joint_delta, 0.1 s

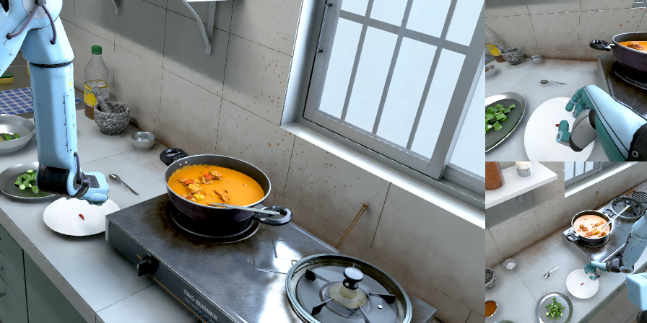R joints -51 36 -4 143 -34 -52 56, 438 363 98, -40 48 -78, 76 65 1, 11, tips 17 28 106, 18 64 107, 6 43 74, -10 40 66, -22 39 60. Torso joints 645. Camera 764 -773 827, 6 89 -45, 99 1 13

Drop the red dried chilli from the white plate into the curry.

R442560486494603493430495t500501500i500501500m500501500r500500499l501500500
